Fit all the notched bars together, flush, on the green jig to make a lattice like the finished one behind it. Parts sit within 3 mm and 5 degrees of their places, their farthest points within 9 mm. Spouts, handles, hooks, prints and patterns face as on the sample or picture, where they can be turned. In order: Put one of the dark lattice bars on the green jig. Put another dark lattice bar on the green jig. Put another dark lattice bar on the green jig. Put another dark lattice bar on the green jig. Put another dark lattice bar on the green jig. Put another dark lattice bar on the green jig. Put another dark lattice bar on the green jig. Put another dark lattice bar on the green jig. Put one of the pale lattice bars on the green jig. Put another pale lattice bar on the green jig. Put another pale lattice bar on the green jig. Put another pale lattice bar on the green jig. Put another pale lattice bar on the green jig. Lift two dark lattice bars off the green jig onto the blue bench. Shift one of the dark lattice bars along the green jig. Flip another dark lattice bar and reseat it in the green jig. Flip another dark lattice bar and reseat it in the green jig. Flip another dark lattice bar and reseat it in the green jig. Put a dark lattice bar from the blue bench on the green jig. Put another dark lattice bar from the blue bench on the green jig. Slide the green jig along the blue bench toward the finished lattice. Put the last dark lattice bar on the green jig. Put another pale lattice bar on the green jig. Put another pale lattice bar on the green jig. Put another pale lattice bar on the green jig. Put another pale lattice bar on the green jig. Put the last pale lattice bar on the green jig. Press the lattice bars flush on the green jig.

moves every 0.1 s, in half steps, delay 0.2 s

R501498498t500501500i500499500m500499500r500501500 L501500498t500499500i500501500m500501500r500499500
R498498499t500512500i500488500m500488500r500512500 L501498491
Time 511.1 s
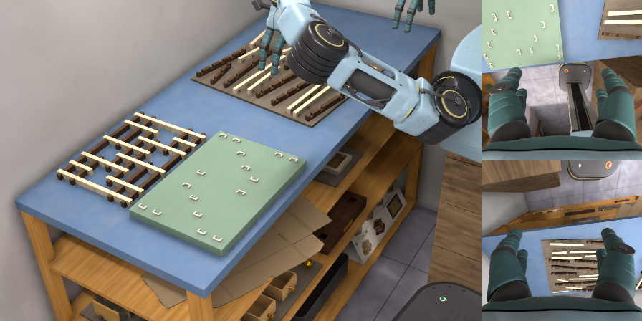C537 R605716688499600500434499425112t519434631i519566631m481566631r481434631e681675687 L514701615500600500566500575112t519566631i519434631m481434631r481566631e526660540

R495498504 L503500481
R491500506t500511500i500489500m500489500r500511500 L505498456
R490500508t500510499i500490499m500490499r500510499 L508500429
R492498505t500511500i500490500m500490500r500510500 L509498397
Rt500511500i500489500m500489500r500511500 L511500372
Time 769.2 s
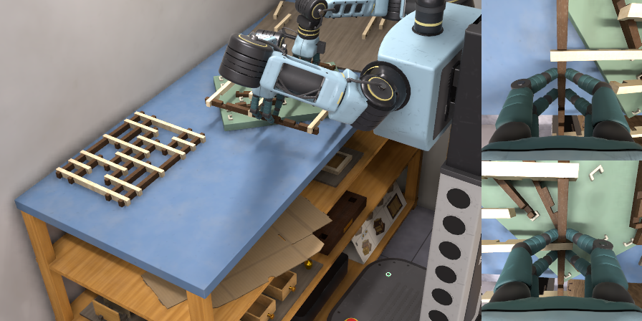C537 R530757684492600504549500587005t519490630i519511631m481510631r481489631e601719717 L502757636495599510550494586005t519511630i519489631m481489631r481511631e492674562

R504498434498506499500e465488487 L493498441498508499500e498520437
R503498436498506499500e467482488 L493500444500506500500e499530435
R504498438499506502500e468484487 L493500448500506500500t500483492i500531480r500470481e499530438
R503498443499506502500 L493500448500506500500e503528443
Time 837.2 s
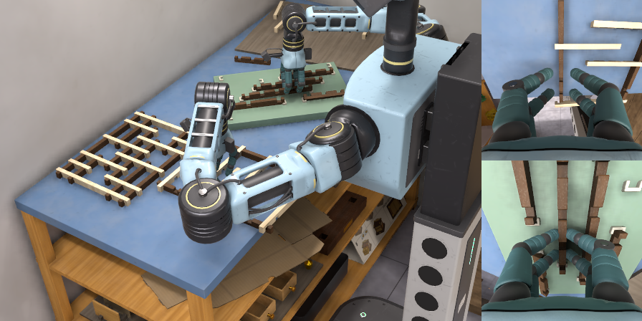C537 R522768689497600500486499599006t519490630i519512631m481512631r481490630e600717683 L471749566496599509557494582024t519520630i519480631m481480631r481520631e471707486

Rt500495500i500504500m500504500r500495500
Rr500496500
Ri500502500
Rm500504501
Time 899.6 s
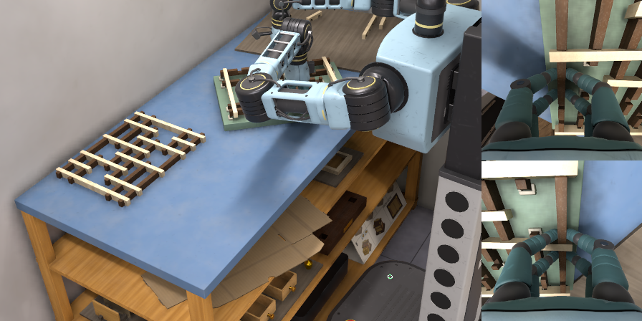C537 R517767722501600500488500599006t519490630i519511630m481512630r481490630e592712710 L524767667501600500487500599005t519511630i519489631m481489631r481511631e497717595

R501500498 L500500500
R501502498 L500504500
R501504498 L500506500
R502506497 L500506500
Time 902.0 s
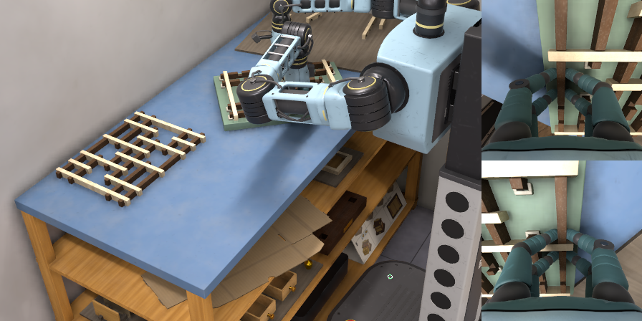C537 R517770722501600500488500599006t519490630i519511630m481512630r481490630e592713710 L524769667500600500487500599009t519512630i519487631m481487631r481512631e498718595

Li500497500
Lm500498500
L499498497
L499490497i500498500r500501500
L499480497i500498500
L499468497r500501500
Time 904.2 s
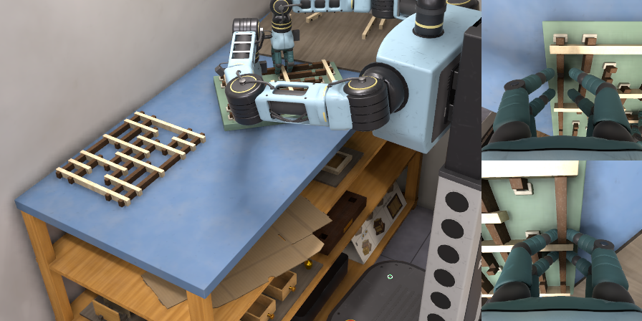C537 R517770722501600500488500599006t519490630i519511630m481512630r481490630e592713710 L491762663501600500487500599019t519518631i519482631m481482631r481517631e492712586

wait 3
L499500497
hold
hold
Rt500520490i499468480m500465475r500533477 L500510496502500501500
L502520494
L502530494
L502532497
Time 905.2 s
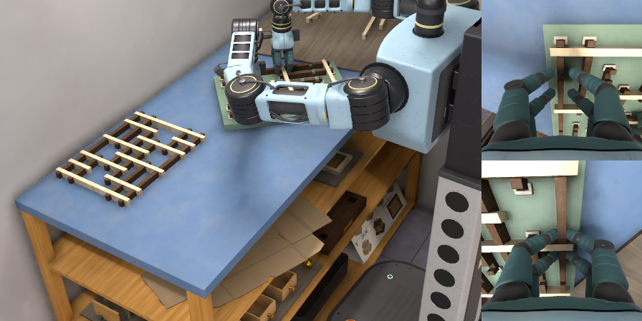C537 R517770722501600500488500599005t519490630i519511630m481512630r481490630e592713710 L490763663500600500487500599019t519518631i519482631m481482631r481517631e492712586

L501530498
L501524498
hold
hold
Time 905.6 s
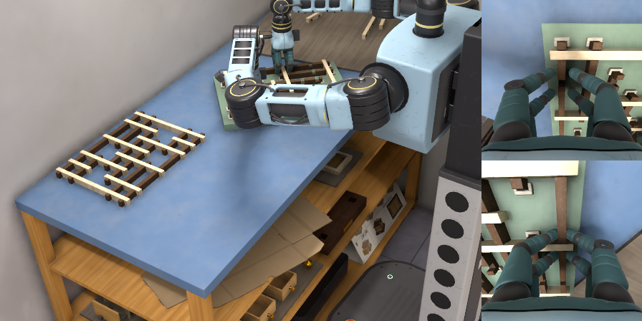C537 R517770722501600500488500599005t519490630i519511630m481512630r481490630e592713710 L490768662500600500487500599019t519518631i519482631m481482631r481518631e492715585

hold
Lt500495500i500504500m500504500r500496500
hold
Lt500495500m500504500r500496500
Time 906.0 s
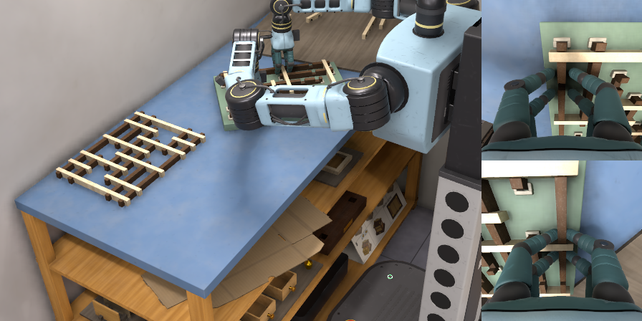C537 R517770722501600500488500599005t519490630i519511630m481512630r481490630e592713710 L490769662500600501487499599019t519518631i519482631m481482631r481517631e492715585

Lt500495500i500504500m500504500r500496500
Lt500495500i500504500m500504500r500496500
Lt500500499m500504500r500496500
Lt500495498i500506498m500506498r500494498
Lt500486493i500520490m500520490r500481490
L501500498t500477488i500531481m500531481r500469481
Lt500475486i500534478m500534477r500466477
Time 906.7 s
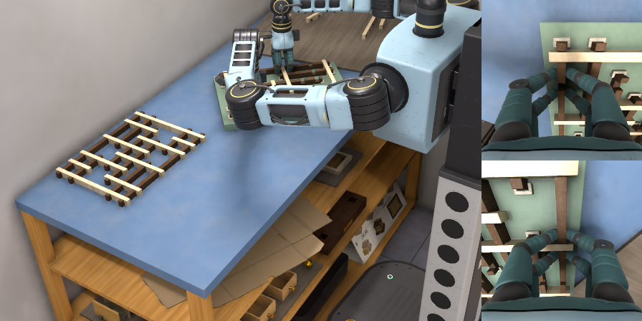C537 R517770722501600500488500599005t519490630i519511630m481512630r481490630e592713710 L490769662500600501487499599007t519511631i519488631m481488631r481512631e492715585

Li500533478r500467478
Lt500477487
hold
L501500498
L501502498
R502502494 L500502496
R499502490 L499500490
R498502485 L498500485
R496502476 L496500476
R495502471 L494500472
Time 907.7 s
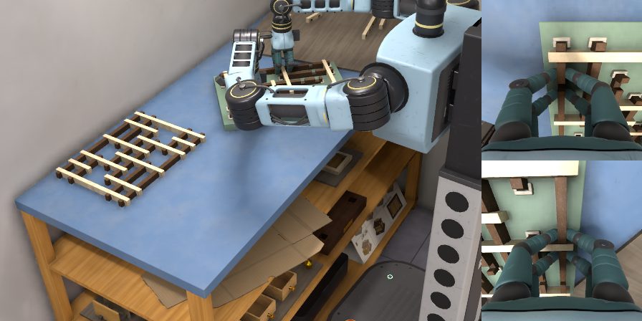C537 R517770722500600500488500599005t519490630i519511630m481512630r481491630e592713710 L490770662500600501487499599005t519510630i519489630m481489630r481510630e492715585

R495502466 L494500468
R494502468 L493500470
R496502469 L493500470
R496502473 L495500475
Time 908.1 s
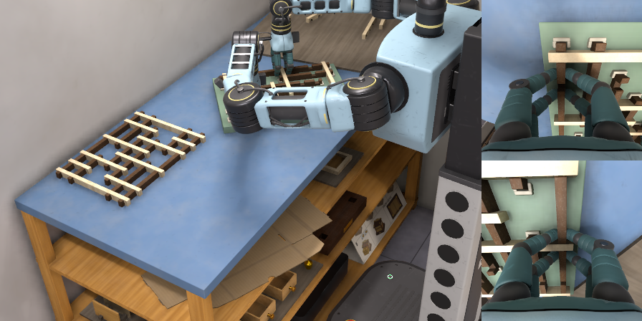C537 R516770719500600500487500599005t519490630i519511630m481512630r481491630e592713710 L490770659500600501487499599005t519510630i519489630m481489630r481510630e490716582

R497502479 L496500481
hold
hold
hold
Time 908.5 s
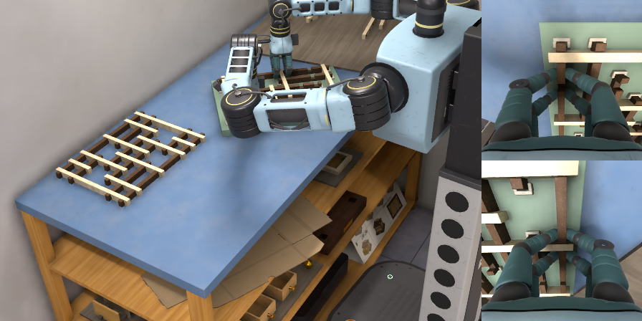C537 R515770715500600500487500599005t519490630i519511630m481512630r481490630e591714710 L489770655500600501487499599005t519510630i519489630m481489630r481510630e489716578

hold
R500502496 L502500494500498500500
R499502494500498500500 L504500493
R498502492500496500500 L508500488500494500500
R496502491500494500500 L512500484500492500500
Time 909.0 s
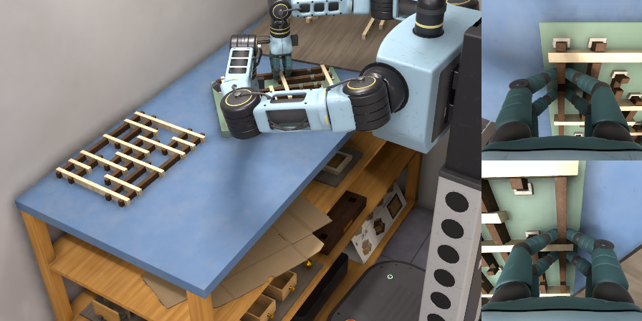C537 R515770714500600500487500599005t519490630i519511630m481512630r481490630e591714709 L489770655500600501487499599005t519510630i519489630m481489630r481510630e489716577

R494502487500490500500 L517500477500490500500
R492502483500486500500 L522500474500488500500
R491502480501484503500 L526502467500484500500
R490500479502482501500 L530502464500480500500
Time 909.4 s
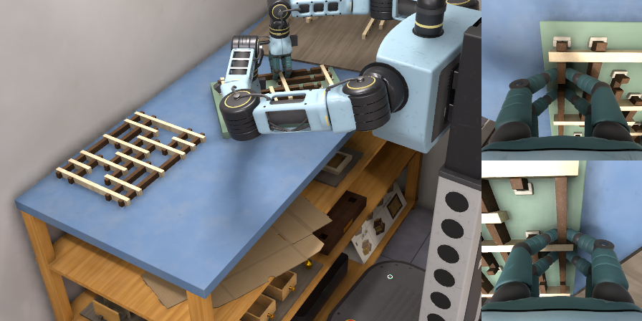C537 R515770713501600500485500599005t519490630i519511630m481512630r481490630e591714709 L490770653500600501484499599005t519510630i519489630m481489630r481510630e488716576

R489502476502480501500 L534502462500478500500
R487502475500478500500 L536502462500478500500
R485502471500476500500 L540502459498476499500
R486500470500476500500 L543502459498474499500
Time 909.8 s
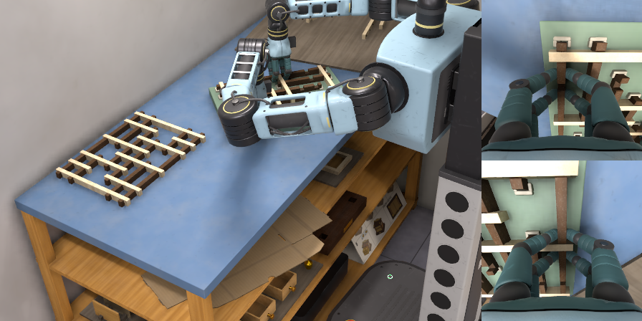C537 R513770710500600500476500597005t519490630i519511630m481512630r481490630e589714708 L494770648499600501475499597005t519510630i519489630m481489630r481510630e488717571

R484500466500474500500 L546502458498474499500
R485500464501472503500 L547502456500472500500
R484500461501472503500 L550502456500472500500
R484500459499472502500 L551502457498470499500
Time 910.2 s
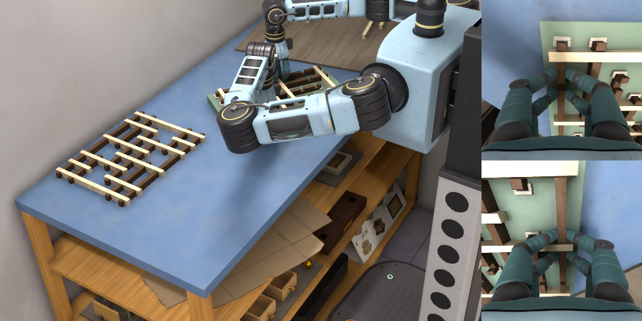C537 R511770706501600500464500593005t519490630i519511630m481512630r481490630e587713707 L500770642499600501463499593005t519510630i519489630m481489630r481510630e487718566

R484500459500472500500 L553502458498470499500
R484500459500470500500 L552502460498470499500t500478488i500533478
R485500457502470501500 L553502462501472498500
R485500457502472501500 L551502464501472498500
